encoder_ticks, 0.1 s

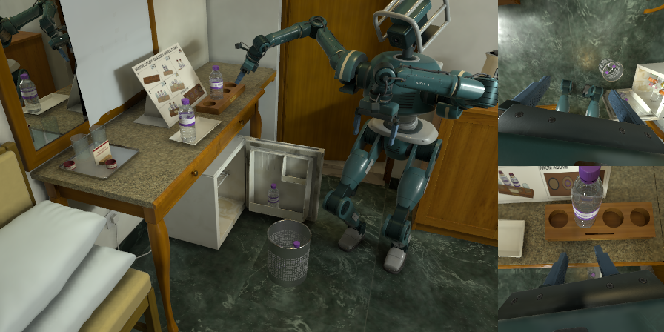R joints 51 130 -62 106 -96 63 -131, 213 -704 910, 15 -51 -85, -88 -46 11, 50. L joints 115 23 -95 84 112 -98 62, 474 81 961, 0 0 -100, 0 -100 0, 110. Torso joints 226. Base. Camera 1659 496 1580, -67 -53 -53, -62 79 0
2632,3533,1345,3249,958,2768,559,50,3355,2312,971,3006,3326,939,2748,110,226,0,0,2048

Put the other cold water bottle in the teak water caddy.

2601,3520,1298,3371,840,2766,787,50,3355,2312,971,3006,3326,939,2748,110,226,0,0,2048
